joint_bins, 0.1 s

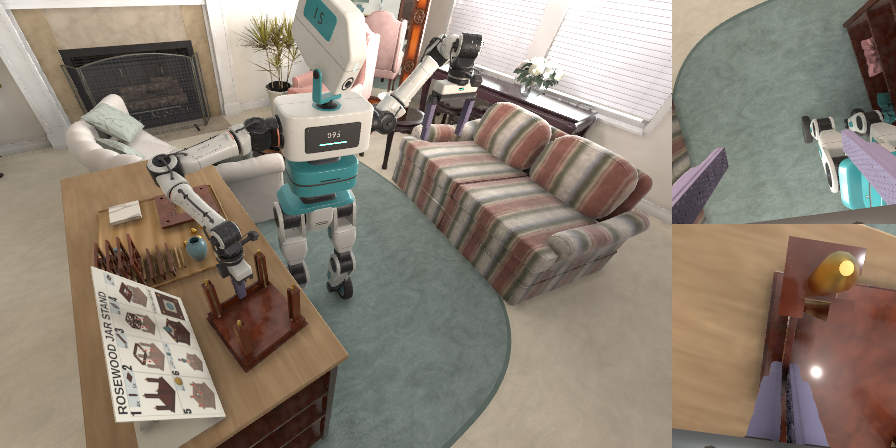R joints 72 74 -84 103 82 -79 -83, 417 -403 867, 0 0 -100, 92 38 0, 6. L joints 8 137 23 104 -35 102 -153, 298 324 1266, 0 0 -100, 0 -100 0, 128. Torso joints 391. Base. Camera 1061 -381 1716, -68 31 -67, 36 93 6

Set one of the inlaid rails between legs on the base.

128 128 128 128 128 128 128 41 128 128 128 128 128 128 128 255 128 128 128 128
